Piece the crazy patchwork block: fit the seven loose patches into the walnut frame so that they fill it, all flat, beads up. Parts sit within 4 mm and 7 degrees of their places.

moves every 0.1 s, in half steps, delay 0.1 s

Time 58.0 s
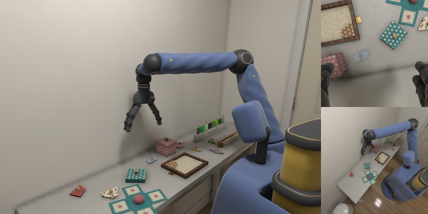C514 R481588507500600499415499447152t500408677i515590678m485590678e597510513

R500498498
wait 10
R500492498e498494500
R500484498e498486500
R500476496e498480502
R500472496e496476504
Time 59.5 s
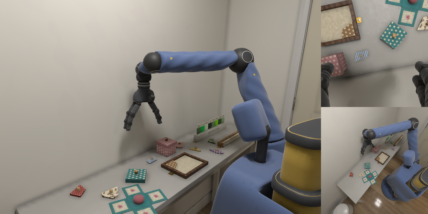C514 R481585507500600499415499447152t500408677i515590678m485590678e597508513

R500466498e496468504
R500460498e498462502
R502454498e498458498
R502450496e497458492
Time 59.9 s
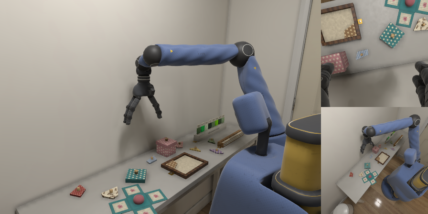C514 R481577507500600499415499447152t500408677i515590678m485590678e597501513

R500448496e497458492
R500452498e498458496
R500458500e496460502
R500460498e496462504
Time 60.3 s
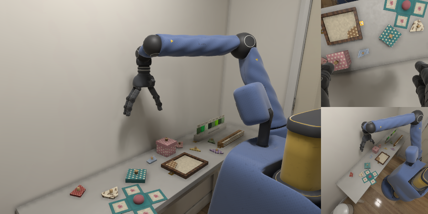C514 R481567507500600499415499447152t500408677i515590678m485590678e597491511

R500458498e496462502
R500458498e498460498
R500460496e498460500
R500458496e496462502
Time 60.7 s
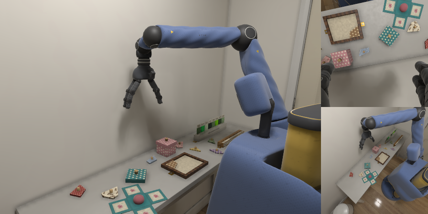C514 R481558507500600499415499447152t500408677i515590678m485590678e597482511

R500458498e496462502
R500460498e498462502
R500458498e498460500
R500458498e496460502
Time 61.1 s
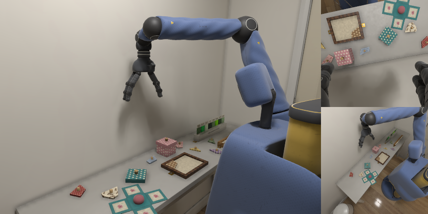C514 R481549507500600499415499447152t500408677i515590678m485590678e597473511

R500454496e496460500
R500456496e498460500
R502458496e498460502
R502460498e496462504
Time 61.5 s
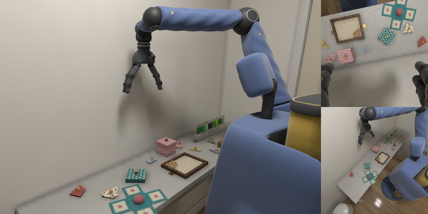C514 R481540507500600499415499447152t500408677i515590678m485590678e597464511

R500460498e496462502
R500460498e496462502
R500456496e498460498
R500456496e498460500
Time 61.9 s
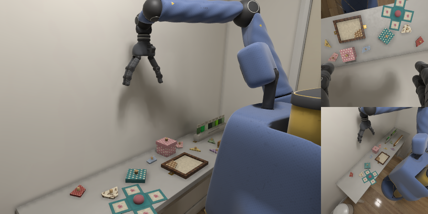C514 R481531507500600499415499447152t500408677i515590678m485590678e597456512

R500458496e496460504
R500458498e496460504
R500458498e498460500
R502456498e498460498
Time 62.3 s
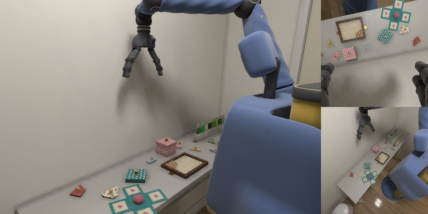C514 R481522507500600499415499447152t500408677i515590678m485590678e597446512

R502456496e498460500
R500456496e496460502
R500460498e496462502
R500462498e496462502
